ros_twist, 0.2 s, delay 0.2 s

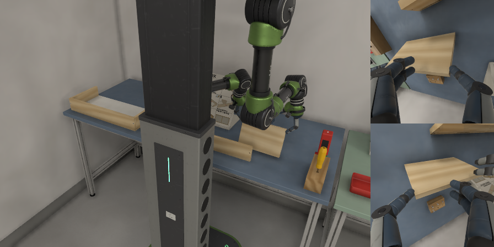R 435 -249 161, 2 43 -90, 3 90 43, 69, tips 0 -44 145, 12 43 147, -12 43 147. L 424 -85 156, 10 -41 -91, 35 87 -36, 68, tips 0 43 145, 12 -43 147, -12 -43 147. Base. Camera -880 -494 905, 74 45 -50, 51 -86 -1

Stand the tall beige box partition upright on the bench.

right_twist: {linear: {x: -0.006, y: -0.001, z: 0.001}, angular: {x: 0.00, y: 0.00, z: 0.00}}
right_gripper: {position: 0.055}
right_thumb: {thumb_x: 0.000, thumb_y: 0.000, thumb_z: 0.000}
right_index: {index_x: 0.000, index_y: 0.000, index_z: 0.000}
right_middle: {middle_x: 0.000, middle_y: 0.000, middle_z: 0.000}
left_twist: {linear: {x: -0.004, y: 0.002, z: 0.000}, angular: {x: 0.00, y: 0.00, z: 0.00}}
left_gripper: {position: 0.054}
left_thumb: {thumb_x: 0.000, thumb_y: 0.000, thumb_z: 0.000}
left_index: {index_x: 0.000, index_y: 0.000, index_z: 0.000}
left_middle: {middle_x: 0.000, middle_y: 0.000, middle_z: 0.000}
cmd_vel: {linear: {x: 0.000, y: 0.000}, angular: {z: 0.00}}
